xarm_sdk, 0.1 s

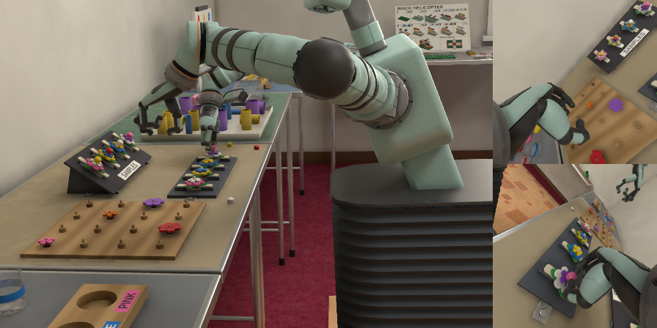R 536 -86 37, 3 -1 -100, 12 99 -1, 4, tips 15 27 90, 15 49 91, 5 37 53. L 549 316 172, 0 0 -100, -100 1 0, 16, tips 14 -20 91, 14 -59 91, 6 -36 63. Base. Camera 205 1478 453, 15 -95 -28, -99 -14 -4
right.set_servo_cartesian([536.5, -85.6, 36.6, -179.4, 1.6, 173.2])
right.set_gripper_position(39)
right.move_thumb(14.5, 26.9, 89.9)
right.move_index(15.2, 49.1, 91.5)
right.move_middle(5.5, 37.4, 52.9)
left.set_servo_cartesian([548.9, 315.7, 172.0, 179.9, -0.2, -90.4])
left.set_gripper_position(164)
left.move_thumb(13.9, -19.7, 90.6)
left.move_index(14.1, -59.1, 91.5)
left.move_middle(5.5, -36.5, 62.7)
base.move(0.0, 0.0, 0.0)

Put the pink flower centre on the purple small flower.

right.set_servo_cartesian([535.9, -85.9, 35.4, -179.4, 1.7, 173.2])
right.set_gripper_position(0)
right.move_thumb(15.4, 34.0, 86.9)
right.move_index(16.4, 42.1, 88.0)
right.move_middle(5.5, 37.5, 52.9)
left.set_servo_cartesian([549.0, 315.6, 172.0, 179.9, -0.3, -90.4])
left.set_gripper_position(165)
left.move_thumb(14.0, -19.6, 90.6)
left.move_index(13.6, -59.0, 91.5)
left.move_middle(5.5, -36.5, 62.4)
base.move(0.0, 0.1, 0.0)
